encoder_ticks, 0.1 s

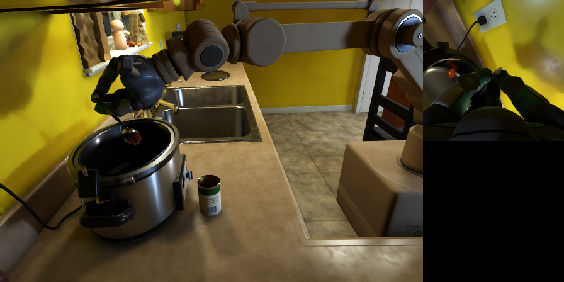R joints 70 51 88 -24 26 81, 305 -871 303, 14 -91 -40, -77 -35 53, 0, tips 0 -13 120, 8 5 119, -8 5 119. Torso joints 68. Camera 794 -643 446, -90 -5 -43, -3 100 -5
2845,2623,3054,1771,2343,2973,0,0,-13,120,8,5,119,-8,5,119,68

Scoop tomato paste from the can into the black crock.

2807,2608,3089,1656,2370,2905,0,0,1,110,-4,-3,109,4,-2,109,68
